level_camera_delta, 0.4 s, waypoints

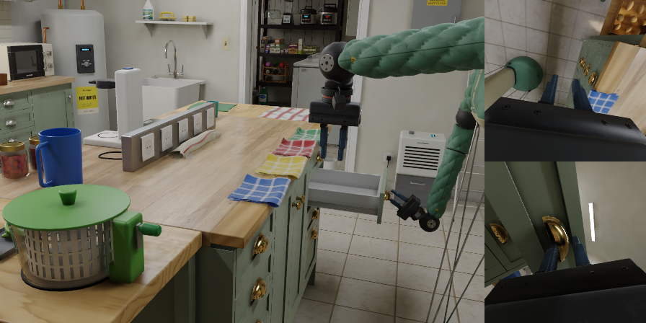R 698 748 2052, -81 -52 26, 49 -86 -17, 27. L 214 290 1064, 0 100 0, -94 0 34, 28. Base. Camera 1400, 1 28 96, 100 -2 0

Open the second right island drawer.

R547501485499500498491 L501500500 B500500500
